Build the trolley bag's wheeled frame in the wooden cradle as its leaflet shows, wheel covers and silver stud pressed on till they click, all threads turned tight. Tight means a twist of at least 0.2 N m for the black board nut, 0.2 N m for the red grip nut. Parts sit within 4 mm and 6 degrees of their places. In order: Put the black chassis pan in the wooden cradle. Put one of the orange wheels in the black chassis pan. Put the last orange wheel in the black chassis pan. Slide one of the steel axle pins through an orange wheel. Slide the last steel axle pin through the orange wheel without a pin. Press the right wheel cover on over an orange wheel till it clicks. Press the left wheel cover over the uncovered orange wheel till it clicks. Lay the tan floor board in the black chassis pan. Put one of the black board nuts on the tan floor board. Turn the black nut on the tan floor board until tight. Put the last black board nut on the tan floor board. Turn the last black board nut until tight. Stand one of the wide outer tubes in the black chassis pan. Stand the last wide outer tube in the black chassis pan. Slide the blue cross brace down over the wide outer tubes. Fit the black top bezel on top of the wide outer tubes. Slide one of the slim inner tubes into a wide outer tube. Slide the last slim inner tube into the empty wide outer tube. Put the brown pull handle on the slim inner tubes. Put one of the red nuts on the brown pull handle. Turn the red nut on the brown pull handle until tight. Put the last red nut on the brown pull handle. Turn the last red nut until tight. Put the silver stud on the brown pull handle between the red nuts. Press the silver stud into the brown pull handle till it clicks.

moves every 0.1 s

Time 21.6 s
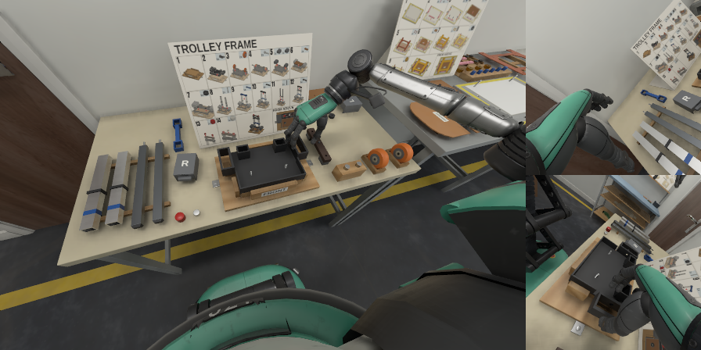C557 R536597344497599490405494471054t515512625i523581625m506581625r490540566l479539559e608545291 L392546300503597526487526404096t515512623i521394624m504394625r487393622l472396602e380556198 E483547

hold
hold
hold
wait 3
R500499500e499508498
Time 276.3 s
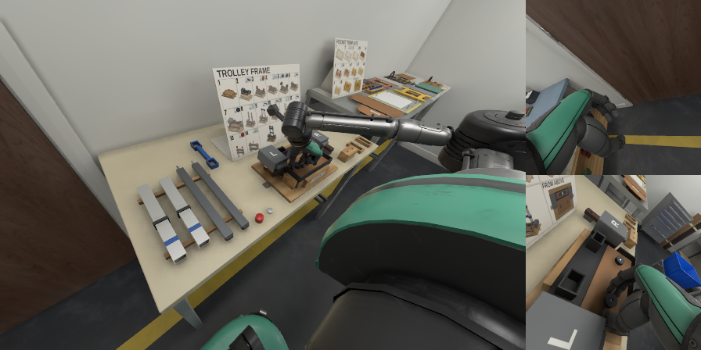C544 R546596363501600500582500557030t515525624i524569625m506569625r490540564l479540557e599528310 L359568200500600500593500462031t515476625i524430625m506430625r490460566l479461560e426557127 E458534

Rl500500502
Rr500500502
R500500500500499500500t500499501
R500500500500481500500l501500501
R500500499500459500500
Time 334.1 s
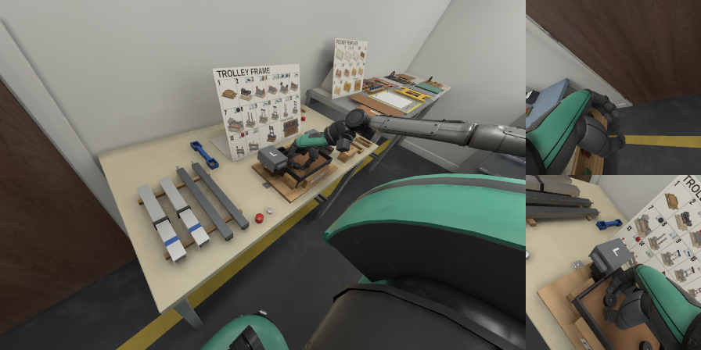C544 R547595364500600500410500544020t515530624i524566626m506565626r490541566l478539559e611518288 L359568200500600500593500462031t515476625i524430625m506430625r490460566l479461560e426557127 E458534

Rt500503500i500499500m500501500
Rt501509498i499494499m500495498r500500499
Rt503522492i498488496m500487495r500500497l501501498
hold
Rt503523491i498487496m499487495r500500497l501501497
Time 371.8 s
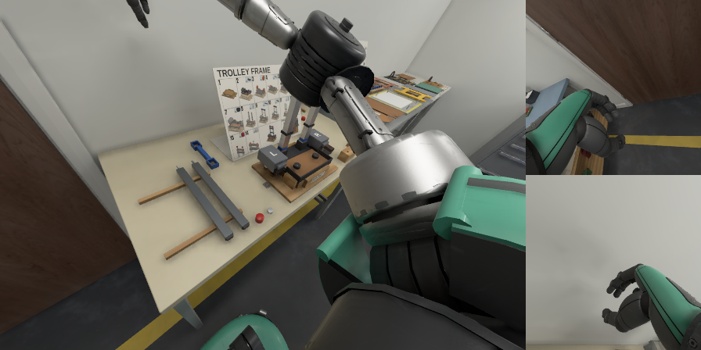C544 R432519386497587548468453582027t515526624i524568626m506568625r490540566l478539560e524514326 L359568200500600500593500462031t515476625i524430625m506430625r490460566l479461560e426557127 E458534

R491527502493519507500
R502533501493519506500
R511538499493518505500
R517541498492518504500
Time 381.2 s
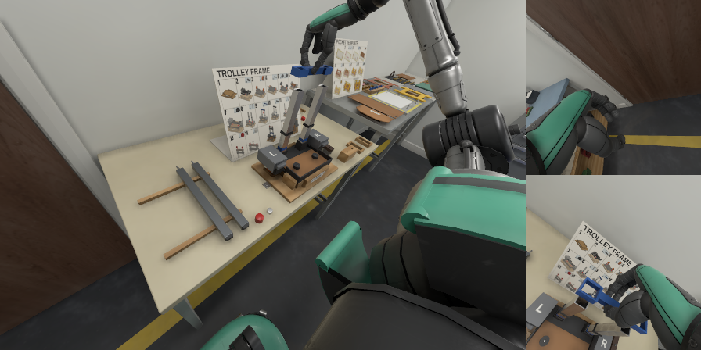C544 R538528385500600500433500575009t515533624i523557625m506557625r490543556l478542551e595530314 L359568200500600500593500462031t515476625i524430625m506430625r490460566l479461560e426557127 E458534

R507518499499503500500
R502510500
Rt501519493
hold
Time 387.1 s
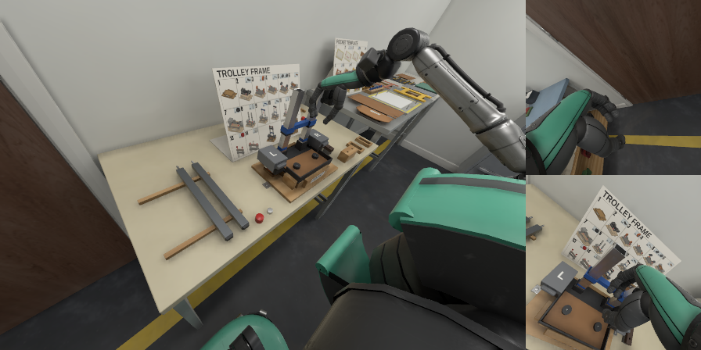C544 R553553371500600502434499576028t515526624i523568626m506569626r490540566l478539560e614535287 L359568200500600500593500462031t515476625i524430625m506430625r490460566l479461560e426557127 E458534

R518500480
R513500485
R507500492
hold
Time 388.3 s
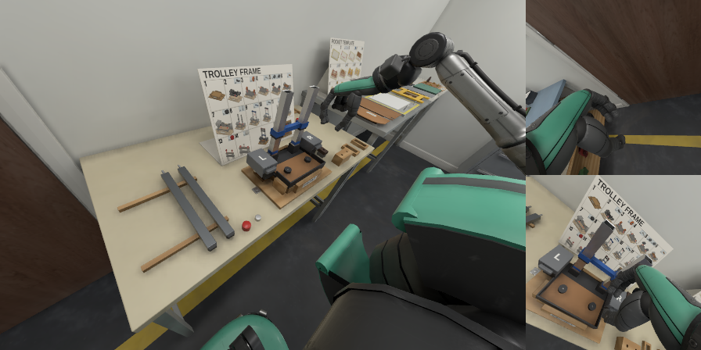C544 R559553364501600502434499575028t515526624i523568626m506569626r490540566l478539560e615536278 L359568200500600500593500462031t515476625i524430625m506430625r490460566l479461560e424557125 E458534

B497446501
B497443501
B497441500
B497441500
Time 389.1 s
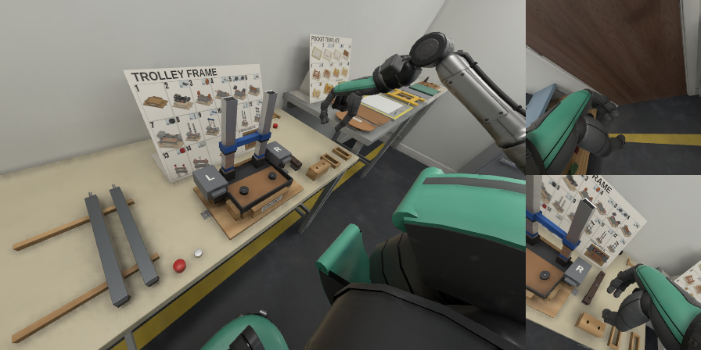C544 R559554364500600502434499576028t515526624i523568626m506569626r490540566l478539560e615536278 L359568200500600500593500462031t515476625i524430625m506430625r490460566l479461560e424557125 E458534

B499474500
B499485500
B501492500
B504488500
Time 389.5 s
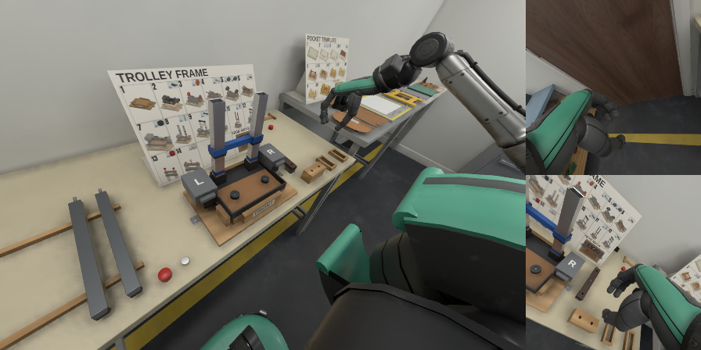C544 R559553364500600502434499575028t515526624i523568626m506569626r490540566l478539560e616536279 L359568200500600500593500462031t515476625i524430625m506430625r490460566l479461560e426557127 E458534

B509476500
B513462500
B518451500
B520443501
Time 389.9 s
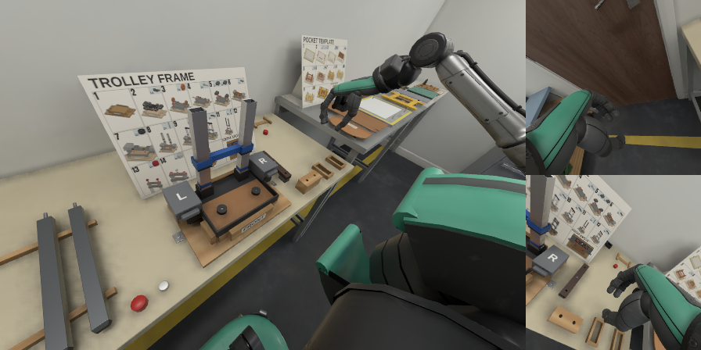C544 R559553364500600502434499576028t515526624i523568626m506569626r490540566l478539560e615536277 L359568200500600500593500462031t515476625i524430625m506430625r490460566l479461560e424557124 E458534

B522439501
B522439501
B521442500
B518449500
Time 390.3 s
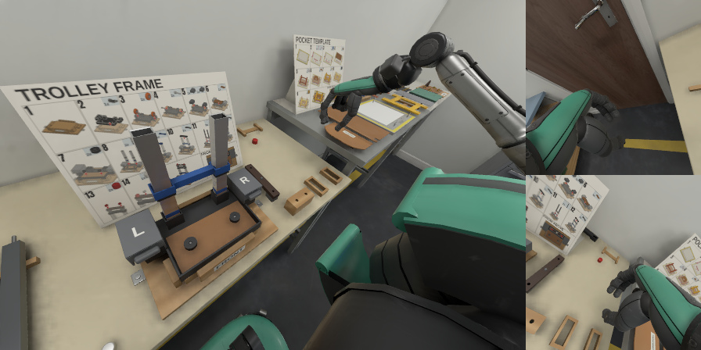C544 R559553364500600502434499576028t515526624i523568626m506569626r490540566l478539560e615536276 L359568199500600500593500462031t515476625i524430625m506430625r490460566l479461560e424557124 E458534

B515459500
B510472501
hold
hold
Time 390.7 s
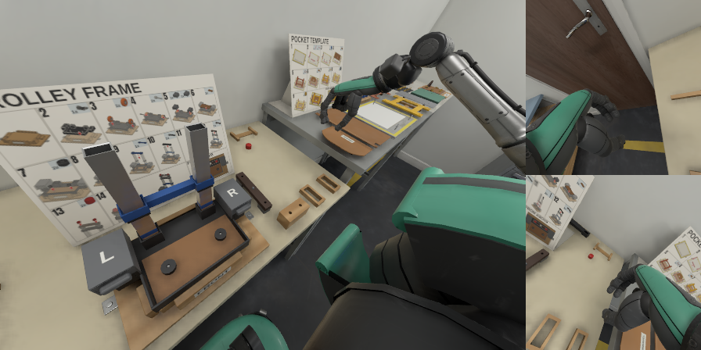C544 R559554364500600501434499576028t515526624i523568626m506569626r490540566l478539560e616536278 L359568199500600500593500462031t515476625i524430625m506430625r490460566l479461560e425556126 E458534

hold
hold
hold
hold
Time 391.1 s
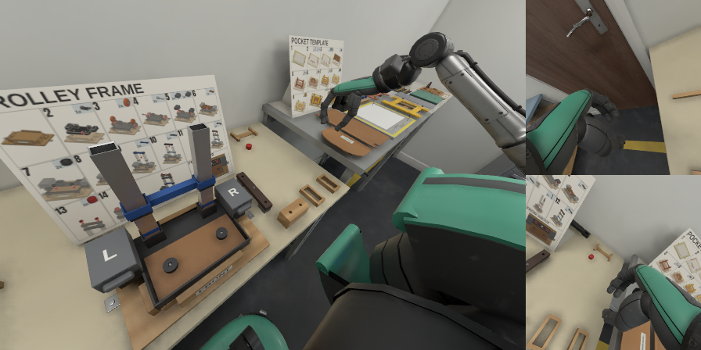C544 R559553364500600502434499575028t515526624i523568626m506569626r490540566l478539560e617536279 L359568200500600500593500462031t515476625i524430625m506430625r490460566l479461560e426557127 E458534

hold
hold
hold
hold
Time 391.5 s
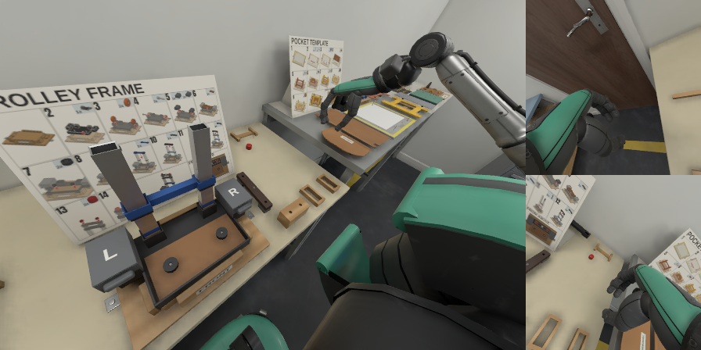C544 R559553364500600502434499575028t515526624i523568626m506569626r490540566l478539560e617536280 L359568200500600500593500462031t515476625i524430625m506430625r490460566l479461560e426557127 E458534

hold
R489506506499500502500t500495500i500504500m500504500
R476512513498501505500t500494500i500506500m500506500
R464518520497501507500
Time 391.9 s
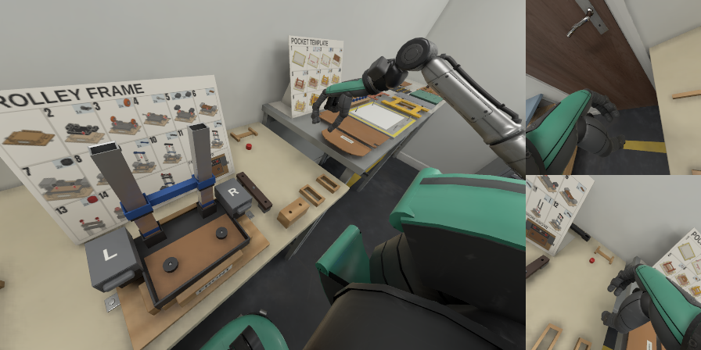C544 R553556368496600500435498576037t514521624i523573626m506573626r490540566l478539560e616536282 L359568200500600500593500462031t515476625i524430625m506430625r490460566l479461560e426557127 E458534

R459520523497501508500
R456522525497501508500
R456522525497501508500
R455523524497501509500
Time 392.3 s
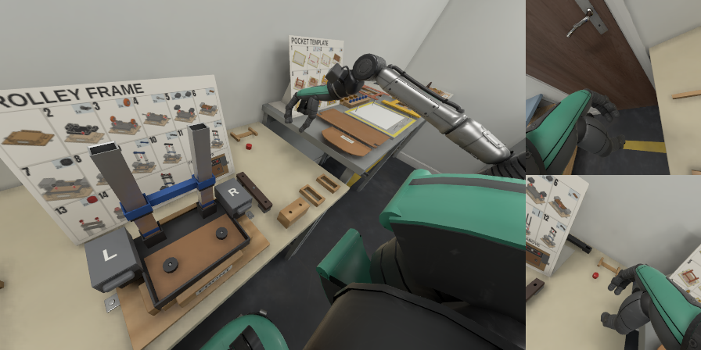C544 R535565377486599495436495577040t514520624i523574626m506575626r490540566l478539560e610534295 L359568200500600500593500462031t515476625i524430625m506430625r490460566l479461560e426557127 E458534

R455522524497502509500
R455523525497502509500
R456523525497501509500
R456523525497501509500
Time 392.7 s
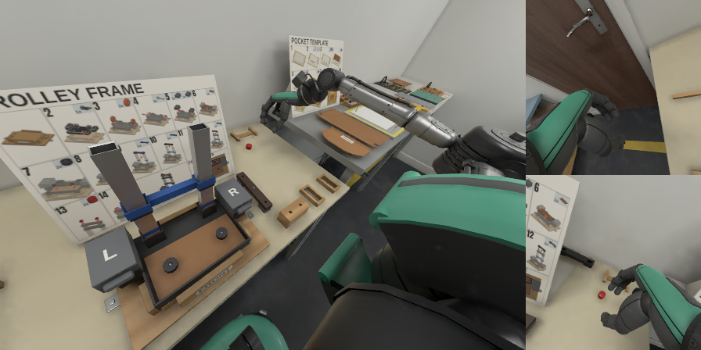C544 R516575387474596490438491578040t514520624i523574626m506575626r490540566l478539560e601534308 L359568200500600500593500462031t515476625i524430625m506430625r490460566l479461560e426557127 E458534

R456522525497502509500
R455522526498502509500
R455523526498502508500
R455523525497502508500e462507525
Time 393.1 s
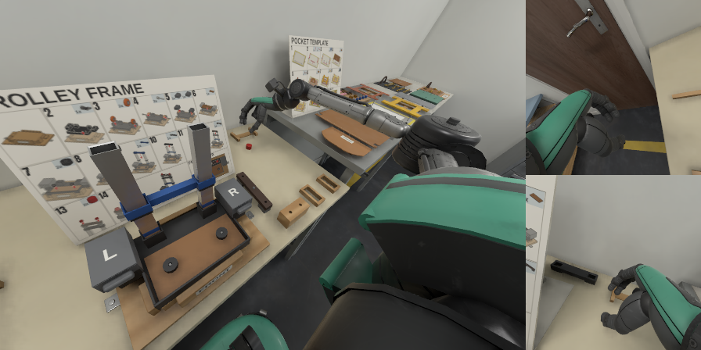C544 R498584397463592486441488580040t514520624i523574626m506575626r490540566l478539560e588537319 L359568200500600500593500462031t515476625i524430625m506430625r490460566l479461560e426557127 E458534

R456522525497502509500e458508525
R457521526498502509500
R459522524498502508500
R465517520498501507500
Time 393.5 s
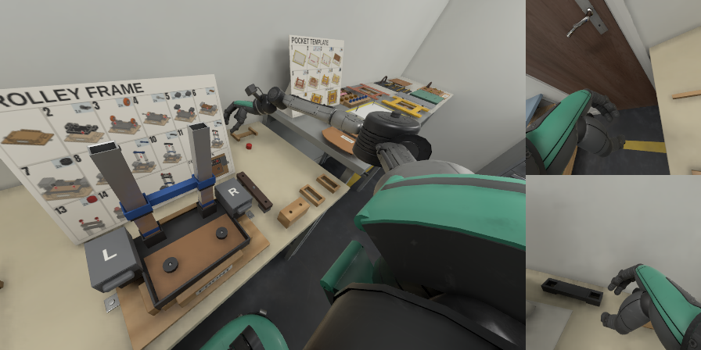C544 R481593406453586483444486582040t514520624i523574626m506575626r490540566l478539560e571542328 L359568199500600500593500462031t515476625i524430625m506430625r490460566l479461560e426557127 E458534

R474512515499501505500
R486506509
hold
hold
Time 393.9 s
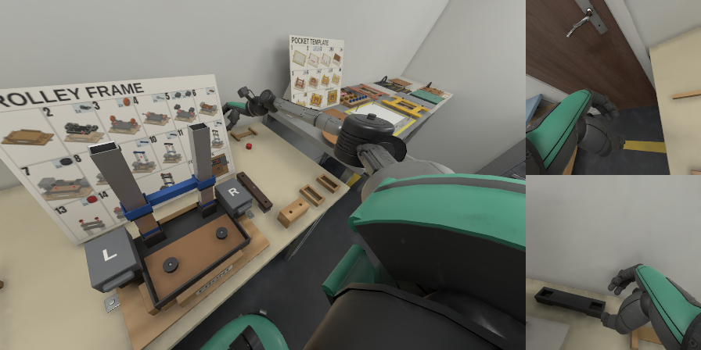C544 R475595409450585483445484582040t514520624i523574626m506575626r490540566l478539560e562545330 L359568200500600500593500462031t515476625i524430625m506430625r490460566l479461560e426557127 E458534

hold
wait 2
R501500501
hold
hold
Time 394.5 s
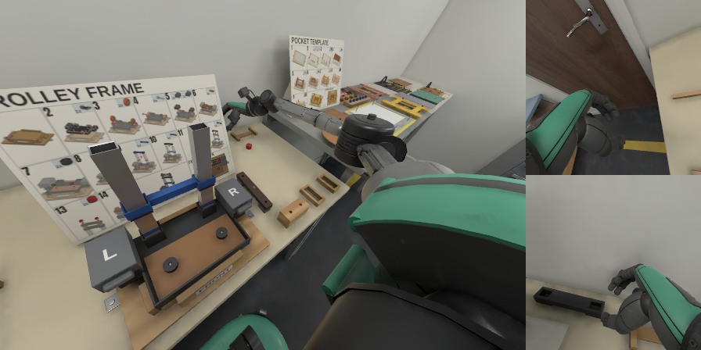C544 R476595409450585483445484582040t514520624i523574626m506575626r490540566l478539560e562545330 L359568200500600500593500462031t515476625i524430625m506430625r490460566l479461560e426557127 E458534

hold
R495507496
R491515493499500501500
R489521491
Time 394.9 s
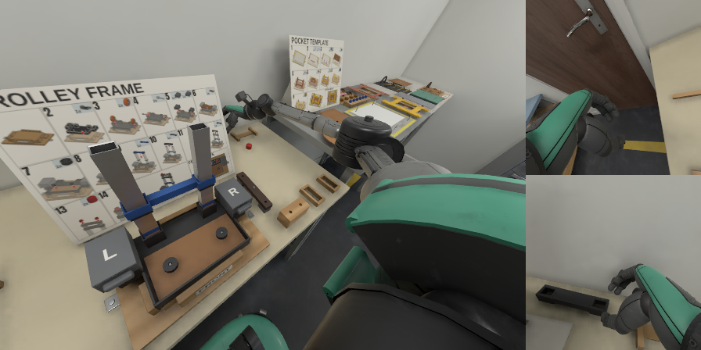C544 R473599407449584482445484582040t514520624i523574626m506575626r490540566l478539560e561547330 L359568200500600500593500462031t515476625i524430625m506430625r490460566l479461560e426557127 E458534

R490519493
R490515494
R492512496
R494511497
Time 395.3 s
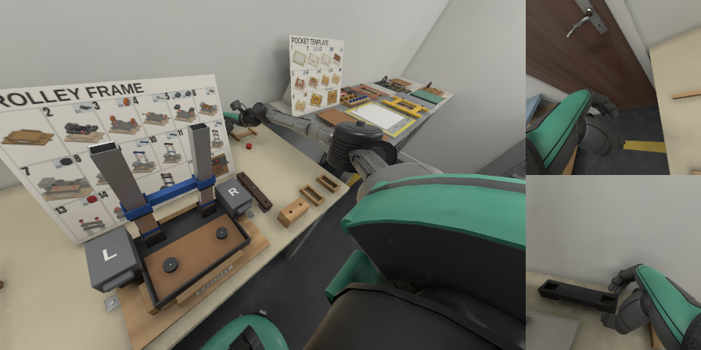C544 R470605405449584482445484582040t514520624i523574626m506575626r490540566l478539560e559550330 L359568200500600500593500462031t515476625i524430625m506430625r490460566l479461560e426557127 E458534

R494511497
hold
R499502499
Rt500499500
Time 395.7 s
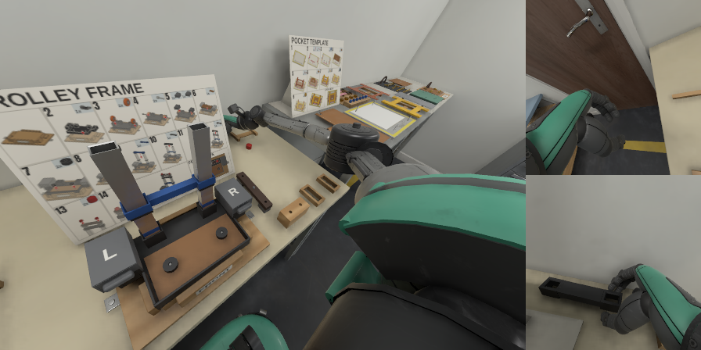C544 R468608405449584482445484582039t515521624i523574626m506575626r490540566l478539560e558551330 L359568200500600500593500462031t515476625i524430625m506430625r490460566l479461560e426557127 E458534

Rt500506500i500494500m500494499
Rt500505500
Ri500494500m500494500
Rt499504500i500494500m500495500
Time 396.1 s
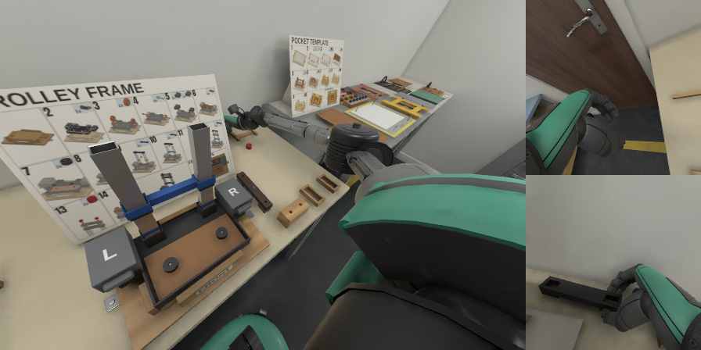C544 R469608405449584482445484582028t516525624i523568626m506568625r490540566l478539560e558551330 L359568200500600500593500462031t515476625i524430625m506430625r490460566l479461560e426557127 E458534

Rm500496500
Rt499506499i500496499m500497499
Rt501520494i499490497m500492497r500500498l501501498
Rt502531488i498485494m500487494r500500497
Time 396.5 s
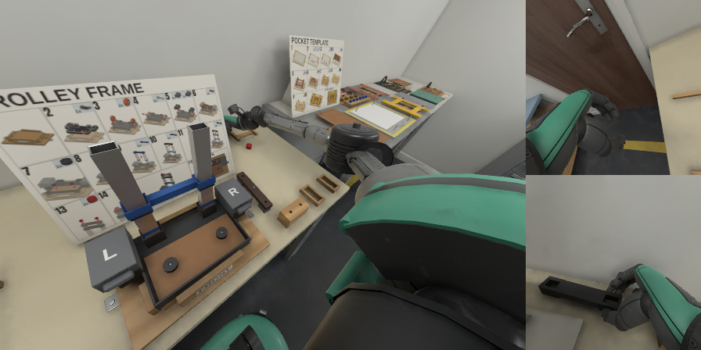C544 R469608405449584482445485582024t516527624i524566626m506566625r490540565l479539558e558551330 L359568200500600500593500462031t515476625i524430625m506430625r490460566l479461560e426557127 E458534

Rt501522493i498489496m500491496l501501497
Rt501515495i499491497m499493497r500500497
R500497500t501514496i499492498r500500497l500500498
R500492500m500494498r500500497l500500498
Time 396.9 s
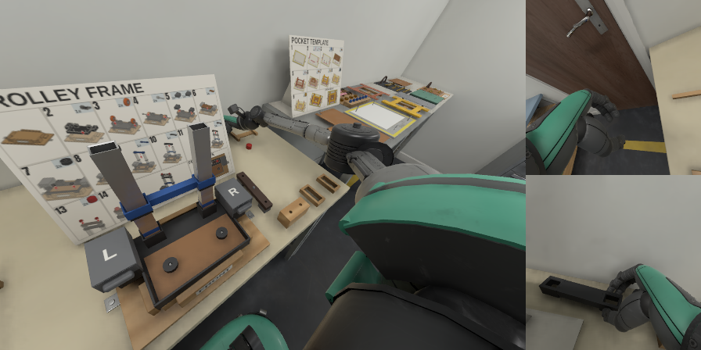C544 R469608404449584482445484582024t516527624i524566625m506566625r490540561l479540556e558551330 L359568200500600500593500462031t515476625i524430625m506430625r490460566l479461560e426557127 E458534

R500486500m500494498r500500497l500500498
R500483500r500501497l500501498
R500482500e503489501
R500481500t501516496r500501498l500501498e503488501
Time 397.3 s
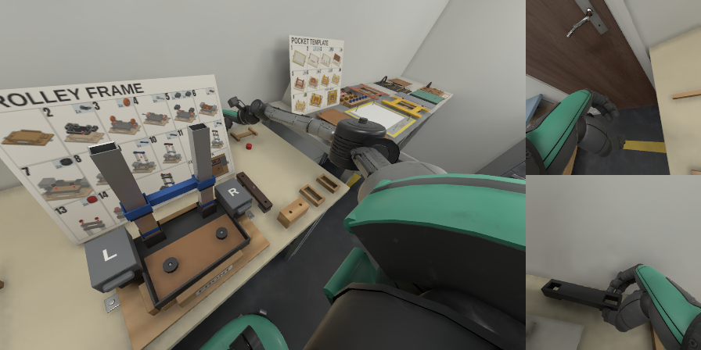C544 R468601405449584482445484582025t516527624i523566625m506566625r490541558l478541553e559548330 L359568200500600500593500462031t515476625i524430625m506430625r490460566l479461560e426557127 E458534

R501484500
R501492499t502519494i499490497m500493497r500501498l500501498
Rt502521493i499489497m500491497
Rt502523493i499488497r500501499
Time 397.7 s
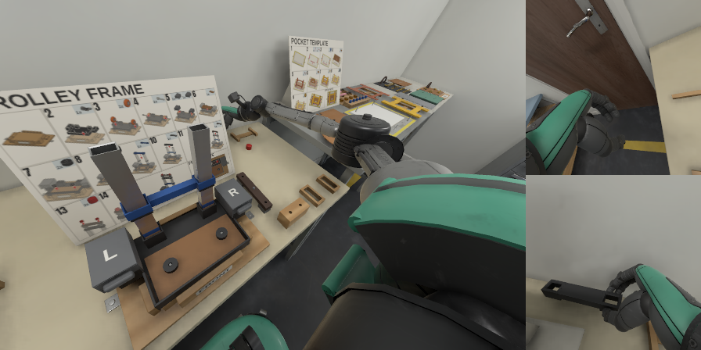C544 R468598405449584482445484582024t516527624i524566625m506566624r490542556l478542551e560546330 L359569200500600500593500462031t515476625i524430625m506430625r490460566l479461560e426557127 E458534

R500499500t503523492i498488496m499490496r500502500
R500499500
Rt503522493m499491497
R501492499500500501500
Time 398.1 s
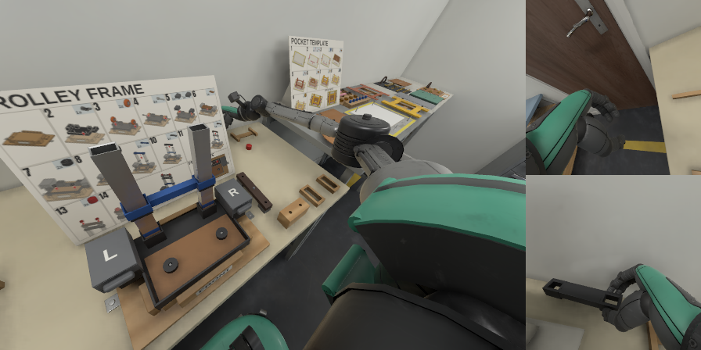C544 R468598405449584482445484582024t516527624i523566625m506566624r490544556l478542551e560546330 L359569200500600500593500462031t515476625i524430625m506430625r490460566l479461560e426557127 E458534

R503478496500501502500
R505461494501503503500
R507450492502504503500
R507445491502504503500
